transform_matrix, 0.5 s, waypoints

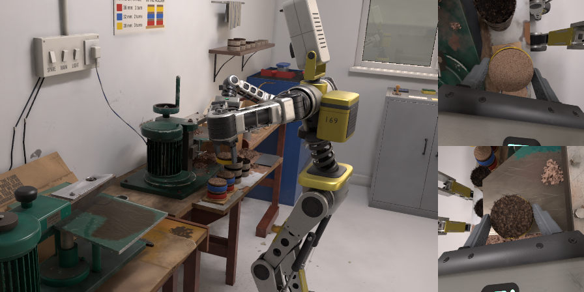R 457 -76 990, -18 62 -76, 96 27 0, 74. L 303 187 927, -6 -26 -96, -97 25 0, 74. Base. Camera -474 1751 1518, 44 -85 -30, -88 -47 5
right matrix: -0.206 0.963 -0.176 0.457 0.737 0.271 0.620 -0.076 0.644 -0.002 -0.765 0.990; gripper: 0.074
left matrix: -0.242 -0.968 -0.064 0.303 -0.934 0.250 -0.256 0.187 0.264 -0.002 -0.964 0.927; gripper: 0.074
base: 0.000 0.000 0.000

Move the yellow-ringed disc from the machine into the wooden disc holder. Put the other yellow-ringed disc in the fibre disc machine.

right matrix: -0.206 0.963 -0.176 0.456 0.737 0.271 0.619 -0.076 0.644 -0.002 -0.765 0.980; gripper: 0.069
left matrix: -0.242 -0.968 -0.064 0.302 -0.934 0.250 -0.256 0.186 0.264 -0.002 -0.964 0.903; gripper: 0.069
base: 0.000 0.000 -0.001
